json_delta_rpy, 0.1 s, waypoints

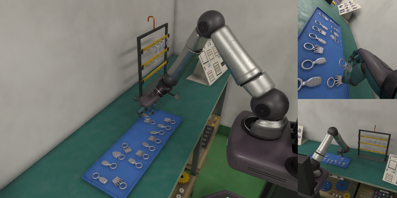R 576 -31 841, 23 12 -97, 45 87 21, 17, tips 17 25 107, 18 68 107, 6 45 62, -10 43 56, -22 42 51. Base. Camera 148 719 1496, 40 -74 -54, -89 -46 -1

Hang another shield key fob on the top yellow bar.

{"arm": {"position": {"x": 1.1, "y": -20.6, "z": 25.2}, "rotation": {"roll": 7.3, "pitch": -1.0, "yaw": -13.0}, "grip": 0.02, "thumb": {"thumb_x": 0.8, "thumb_y": 10.7, "thumb_z": -3.9}, "index": {"index_x": 1.7, "index_y": -10.8, "index_z": -4.5}, "middle": {"middle_x": 0.0, "middle_y": -0.8, "middle_z": 0.5}, "ring": {"ring_x": -0.1, "ring_y": 0.2, "ring_z": -0.2}, "little": {"little_x": 0.3, "little_y": 0.0, "little_z": 0.0}}, "base": {"forward": -0.2, "left": 0.2, "turn_left": 0.0}}
